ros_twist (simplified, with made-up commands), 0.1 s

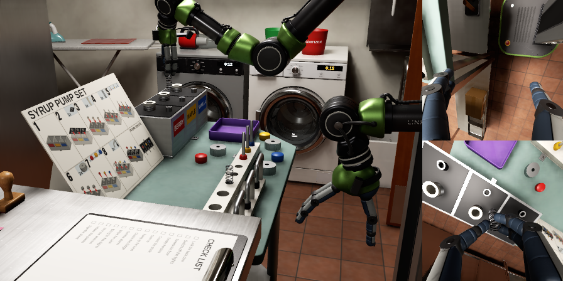R 670 -321 1043, -1 0 -100, -55 83 1, 8, tips 0 -12 143, 12 11 145, -12 15 146. L 131 218 846, 25 0 -97, -97 3 -25, 126, tips 0 75 145, 12 -74 147, -12 -74 147. Base. Camera 181 1076 1340, 23 -91 -34, -97 -24 -1

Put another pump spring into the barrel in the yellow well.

right_twist: {linear: {x: 0.056, y: -0.059, z: -0.036}, angular: {x: 0.00, y: 0.00, z: 0.00}}
right_gripper: {position: 0.000}
right_thumb: {thumb_x: 0.000, thumb_y: 0.000, thumb_z: 0.000}
right_index: {index_x: 0.000, index_y: 0.000, index_z: 0.000}
right_middle: {middle_x: 0.000, middle_y: 0.000, middle_z: 0.000}
left_twist: {linear: {x: 0.002, y: -0.004, z: 0.001}, angular: {x: 0.00, y: 0.00, z: 0.00}}
left_gripper: {position: 0.126}
left_thumb: {thumb_x: 0.000, thumb_y: 0.000, thumb_z: 0.000}
left_index: {index_x: 0.000, index_y: 0.000, index_z: 0.000}
left_middle: {middle_x: 0.000, middle_y: 0.000, middle_z: 0.000}
cmd_vel: {linear: {x: 0.000, y: 0.000}, angular: {z: 0.00}}
